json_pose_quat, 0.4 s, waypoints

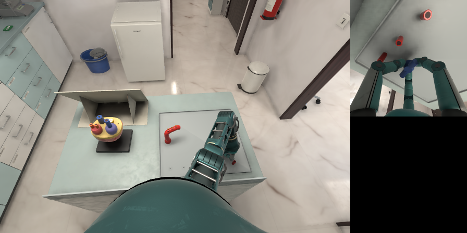R 433 -292 909, 7 -6 -100, 96 29 5, 19, tips 0 -17 151, 16 9 151, -16 9 151. Base. Head -5 54. Camera 103 -7 1721, 58 -5 -81, -9 -100 0
{"arm": {"position": [0.433, -0.292, 0.909], "rotation": [0.048, 0.595, 0.802, -0.003], "gripper": 0.019, "thumb": [0.000, -0.017, 0.151], "index": [0.016, 0.009, 0.151], "middle": [-0.016, 0.009, 0.151]}, "base": [0.000, 0.000, 0.000], "head": [-0.086, 0.951]}

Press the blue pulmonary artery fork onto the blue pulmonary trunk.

{"arm": {"position": [0.511, -0.266, 1.023], "rotation": [0.104, 0.460, 0.882, -0.005], "gripper": 0.004, "thumb": [0.000, 0.006, 0.138], "index": [-0.013, -0.007, 0.130], "middle": [0.014, -0.008, 0.130]}, "head": [-0.083, 0.951]}
